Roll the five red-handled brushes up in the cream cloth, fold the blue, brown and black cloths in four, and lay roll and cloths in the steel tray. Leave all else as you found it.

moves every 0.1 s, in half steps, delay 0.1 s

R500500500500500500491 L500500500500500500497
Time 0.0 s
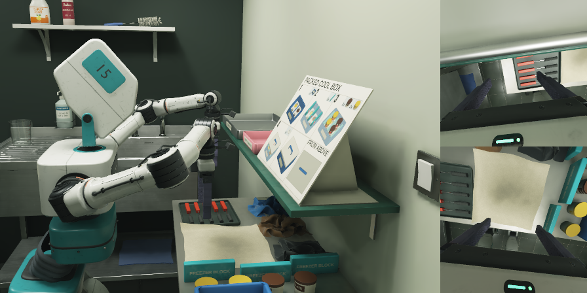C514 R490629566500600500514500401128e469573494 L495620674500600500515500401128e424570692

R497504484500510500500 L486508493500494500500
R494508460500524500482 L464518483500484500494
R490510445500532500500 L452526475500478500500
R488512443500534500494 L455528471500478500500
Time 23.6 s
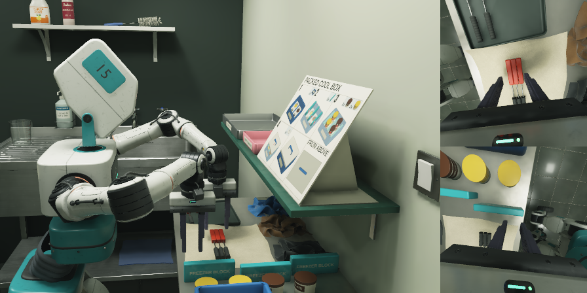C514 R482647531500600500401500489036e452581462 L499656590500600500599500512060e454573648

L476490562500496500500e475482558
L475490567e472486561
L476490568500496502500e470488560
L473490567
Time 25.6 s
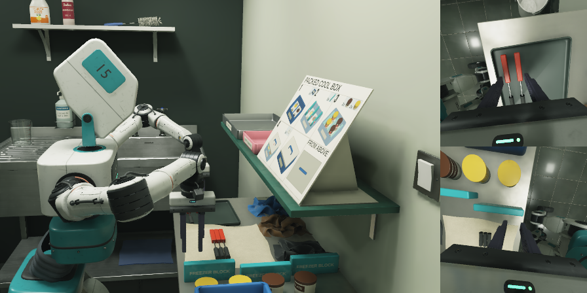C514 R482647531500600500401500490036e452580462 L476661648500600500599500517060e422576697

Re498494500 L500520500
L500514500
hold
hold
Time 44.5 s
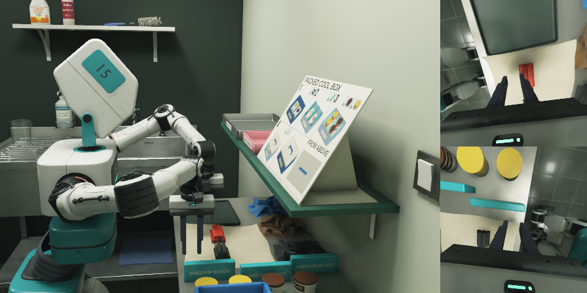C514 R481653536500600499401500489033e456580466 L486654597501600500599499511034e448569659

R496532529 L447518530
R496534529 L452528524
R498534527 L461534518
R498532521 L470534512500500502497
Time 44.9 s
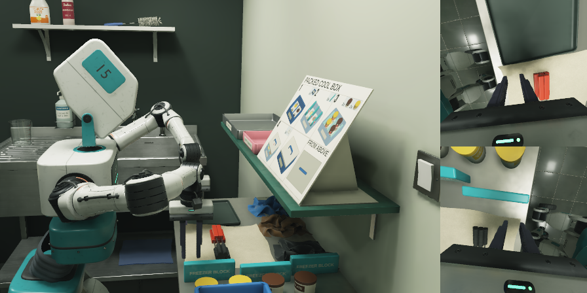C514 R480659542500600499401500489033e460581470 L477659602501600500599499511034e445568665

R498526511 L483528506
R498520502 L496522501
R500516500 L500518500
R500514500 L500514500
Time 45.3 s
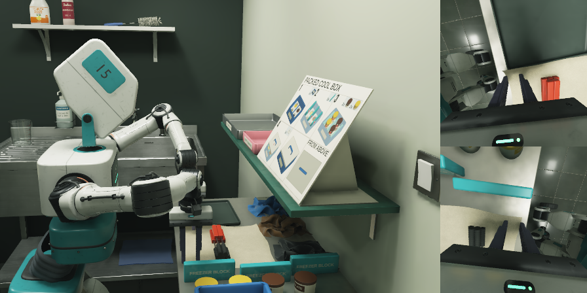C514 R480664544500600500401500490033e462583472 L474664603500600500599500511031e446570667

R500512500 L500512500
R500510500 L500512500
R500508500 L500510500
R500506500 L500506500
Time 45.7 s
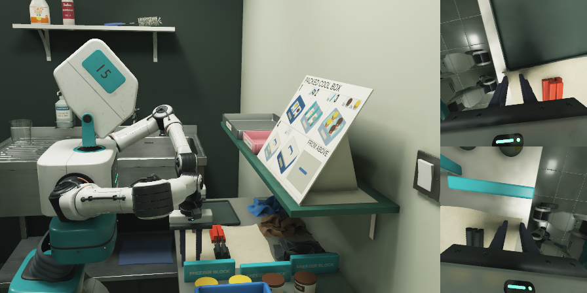C514 R480667544500600500401500490033e463585473 L474667603500600500599500511031e447572667

R500506500500500500497 L500506500
hold
hold
R500506500500500500509
hold
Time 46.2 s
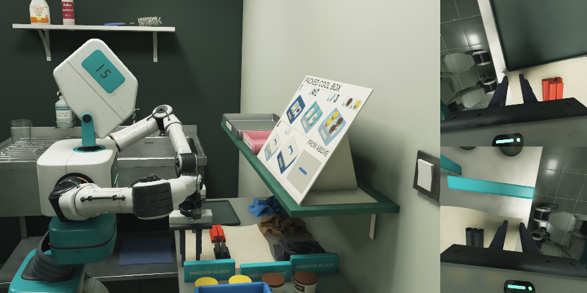C514 R480667544500600500401500490030e463585473 L474667603500600500599500511031e447572667

hold
hold
hold
hold
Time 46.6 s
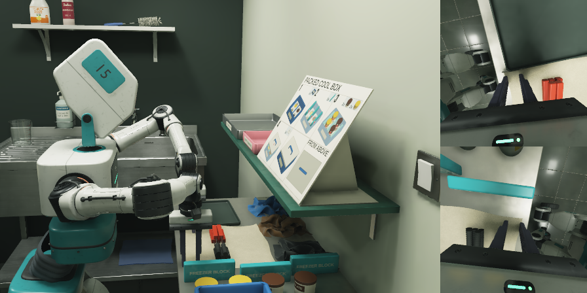C514 R480667544500600500401500490032e463585473 L474667603500600500599500511031e447572667

hold
R502506500500500500495 L502506500500500500496
R504506499500500500490 L504506501500500500491
L504506501
R504506501500500500490 L506506501500500500490
R506504501 L506506501
R506504501 L506506501500500500492
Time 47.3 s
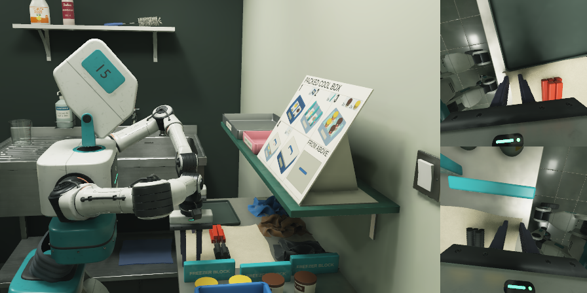C514 R480667544500600500401500490032e463585473 L474667603500600500599500511021e447572667

R506504501e500496502 L507504503
R506504499e500496502 L505504503500500500496
R506504499500500500490e500498500 L504504501
R506504499500500500490 L506504501500500500497
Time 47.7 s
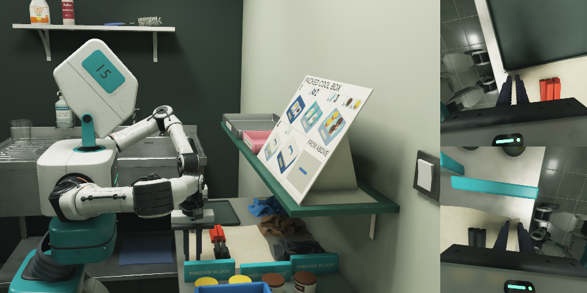C514 R482667544500600500401500489023e463584473 L475667603500600500599500511010e447572667

R506504501500500500490
L504504501500500500495
R504504499500500500493 L507504503
R506504499500500500493
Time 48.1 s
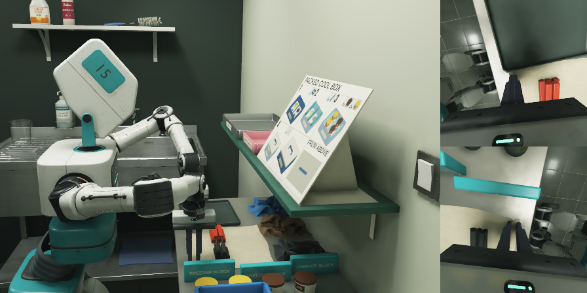C514 R483667545500600500401500489014e463584473 L476667603500600500599500511000e447573667

R504504499500500500493 L504504501
R502504500
R500504498500500500495
R500506498500500502495
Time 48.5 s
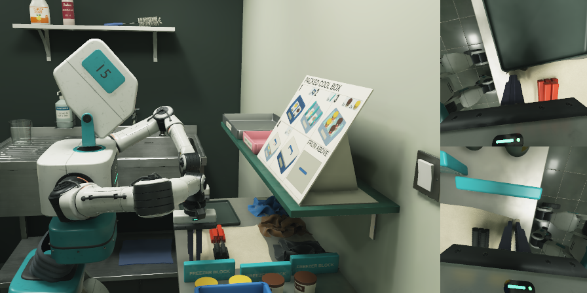C514 R483667545501600500401501489010e463584473 L477667603500600500599500511000e447573667

R502506498498500502495
hold
R500506498
R500506498500500500500
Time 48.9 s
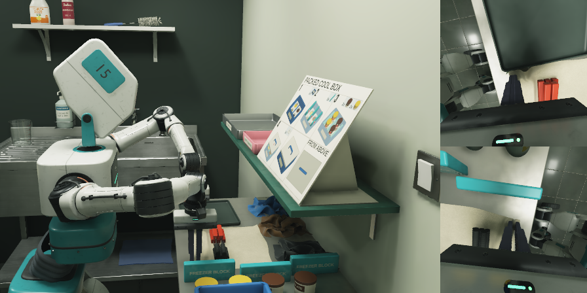C514 R483667545500600500401500489008e464584474 L477667603500600500599500511000e447573667

hold
hold
L502498502500500500510
L504490501
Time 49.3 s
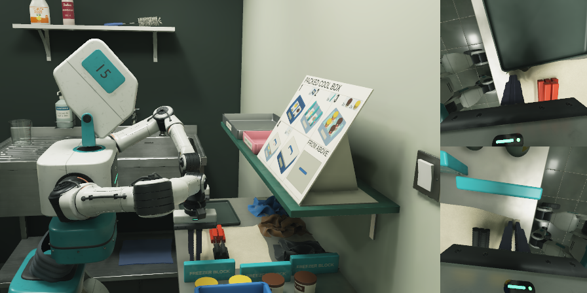C514 R483667545500600500401500489008e464584474 L477667603500600500599500511000e447573667

L506484501
L506482499500500500522
L508488500
L510496500500500500512
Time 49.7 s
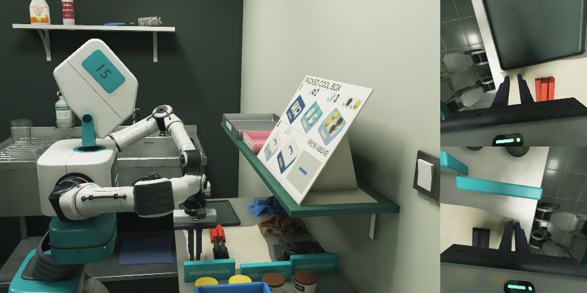C514 R483667545500600500401500489008e463584474 L478664603500600500599500511022e447572667

L512500499
L512500499500500500512
L510500500
L510500500
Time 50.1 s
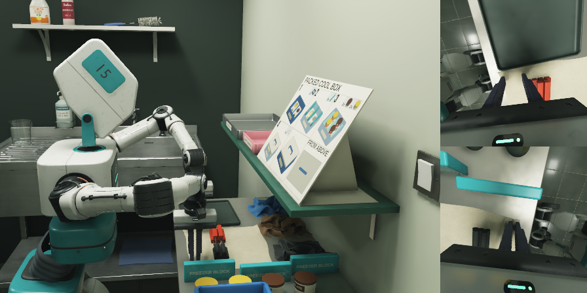C514 R483667545500600500401500489008e463584474 L480663603500600500599500511046e447572667

L506504501
L502510502e503498493
L500514500
L502514498
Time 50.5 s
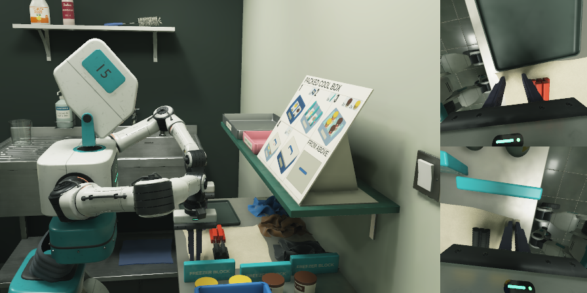C514 R483667545500600500401500489008e464584474 L481665603500600500599500511046e448572666

L500514500
L500512502
L500508500
hold
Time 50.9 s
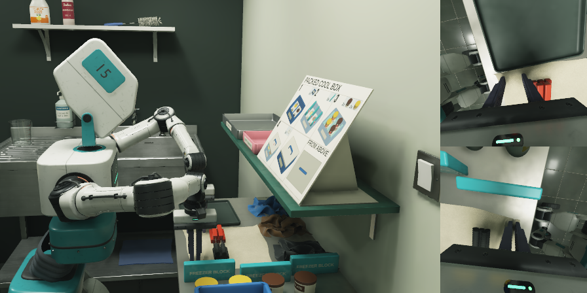C514 R483667545500600500401500489008e464584474 L481667603500600500599500511046e448573666

L500504500502500500495
hold
L500504500500500500495
hold
hold
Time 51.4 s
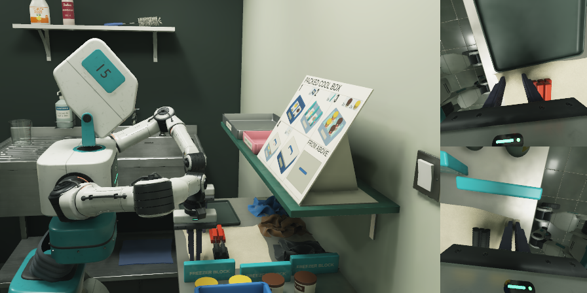C514 R483667545500600500401500489008e464584474 L481667603500600500599500511041e448573665

hold
hold
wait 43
L500504500500500500495
hold
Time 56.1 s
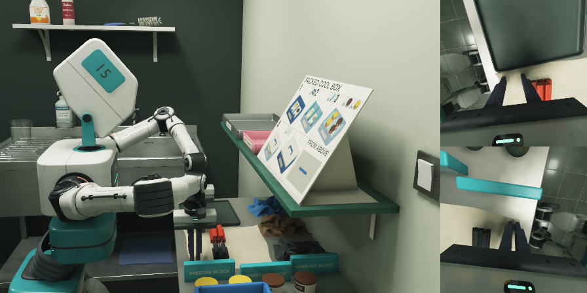C514 R483667545500600500401500489008e464584474 L481667603500600500599500511041e448573665

L498504500500500500495
hold
L500504500500500500495
hold
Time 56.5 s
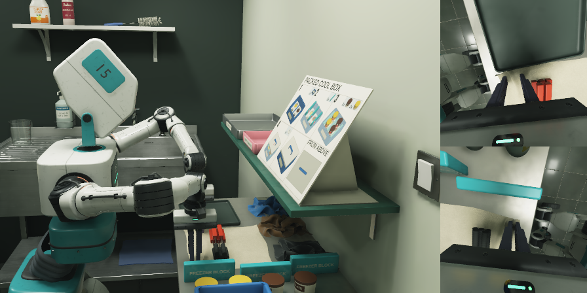C514 R483667545500600500401500489008e464584474 L481667603500600500599500511031e448573665

L500504500
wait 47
L498504500500500500494
hold
hold
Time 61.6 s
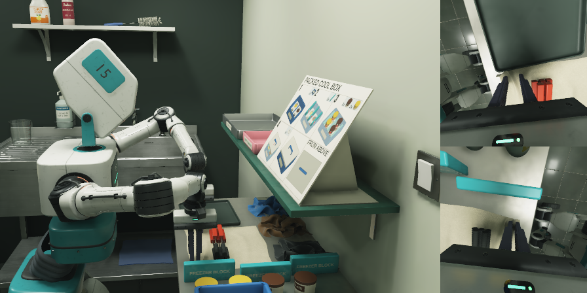C514 R483667545500600500401500489008e464584474 L481667603500600500599500511031e448573666

hold
hold
hold
L500504500500500500495
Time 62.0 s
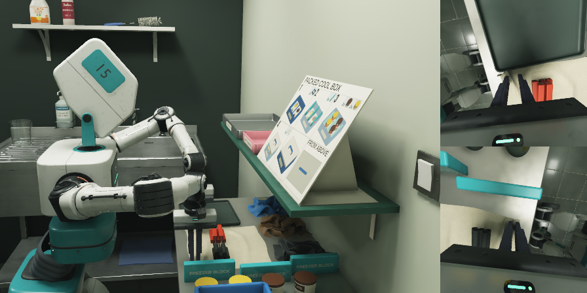C514 R483667545500600500401500489008e464584474 L481667603500600500599500511025e448573666

hold
L498504500
hold
L500504500500500500495
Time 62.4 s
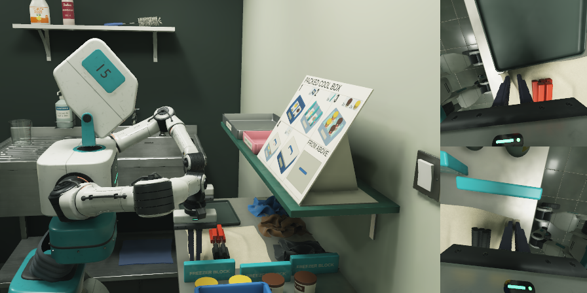C514 R483667545500600500401500489008e464584474 L481667603500600500599500511020e448573666

L500504500
hold
hold
L498504500500500500495
hold
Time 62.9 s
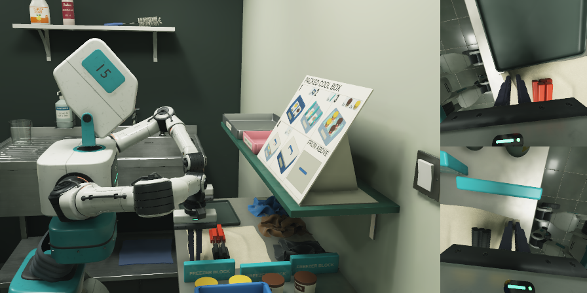C514 R483667545500600500401500489008e464584474 L480667603500600500599500511010e448573666

hold
hold
L500504500500500502497
L498504500
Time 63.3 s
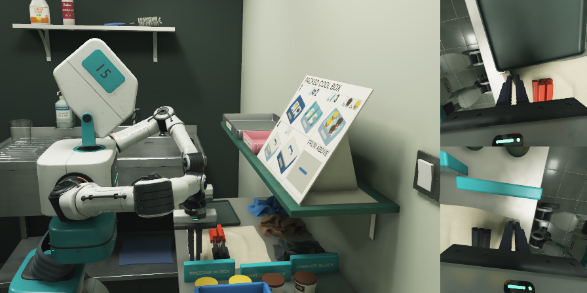C514 R483667545500600500401500489008e464584474 L480667603500600500599500511005e448573666

hold
hold
L500504500500500500495
hold
L498504500
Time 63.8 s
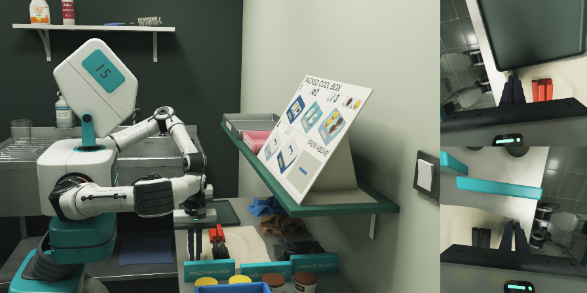C514 R483667545500600500401500489008e464584474 L480667603500600500599500511002e448573666

hold
hold
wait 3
R502500500 L500498502
R504492499 L502490502
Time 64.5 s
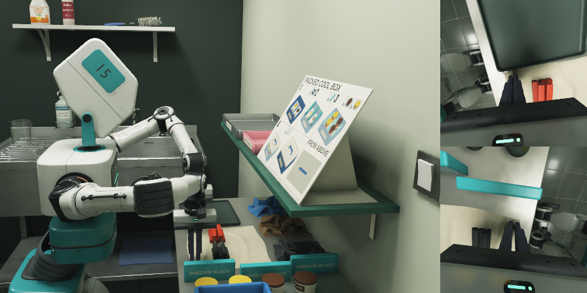C514 R483667545500600500401500489008e464584474 L480667603500600500599500511002e448573666

R504484499 L504482501
R506482499 L506480501
R508476500 L506478501
R509476502 L508478500
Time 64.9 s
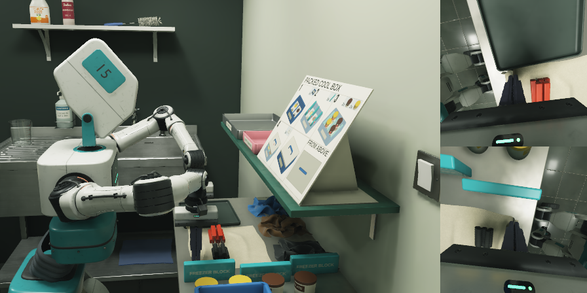C514 R484663545500600500401500489002e463583473 L481664603500600500599500511002e447572666

R513476503 L510478500
R517474503 L513480501
R521474502 L516480501
R523476503 L519480502
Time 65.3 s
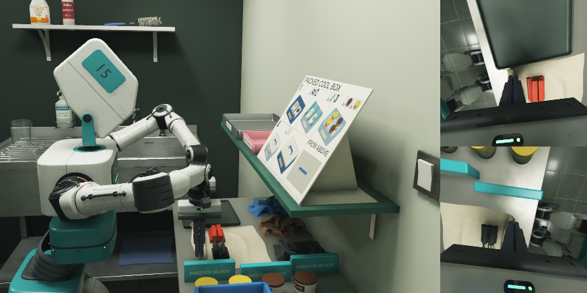C514 R487658545500600500401500489002e463581474 L483659604500600500599500511002e446571666

R525480503 L523484501
R525486503 L523488501
R527494504 L521494504
R527498504 L521498504
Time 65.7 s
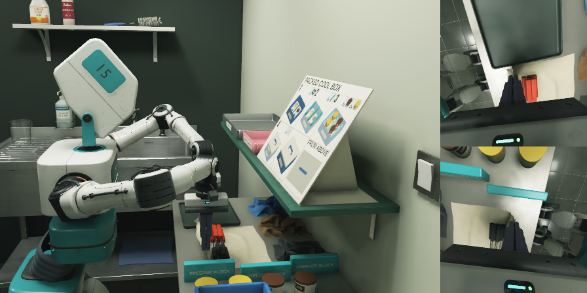C514 R492653546500600500401500489002e464580476 L487655604500600500599500511002e447570665

R527500504 L523500503
R527500504 L523498503
R527500504 L523498503
R527500504e505494515 L523500503
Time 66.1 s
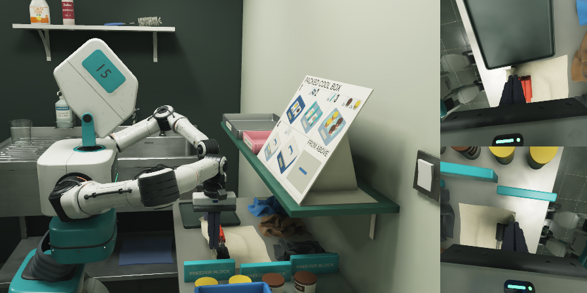C514 R499653547500600500401500489002e466580480 L493655605500600500599500511002e449572663

R527504502500500500500 L521504502500500502500
R525508503499500504500 L519506502501500504500e509508486
R523516503499500506500 L519508502499500504500e509506486
R523520503499500506500 L519510502499500504500
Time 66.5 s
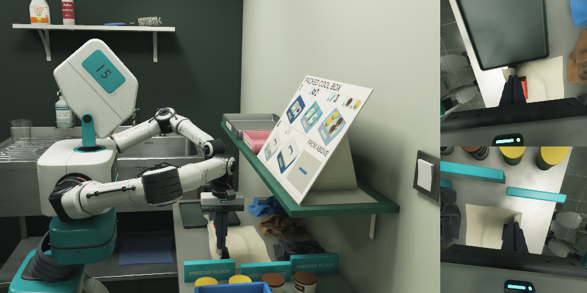C514 R504654548498600500401498489002e468580483 L497655605498600500599502511002e450574661

R521518502499500504500 L515510503499500506500
R515514503499500504500 L511508502499500506500
R508508500 L506504501
hold
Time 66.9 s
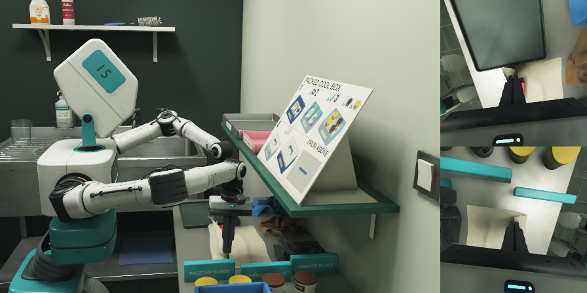C514 R508658549494600499401493489002e470583487 L500657606493600499599507511002e452576659

R500500500
hold
hold
hold
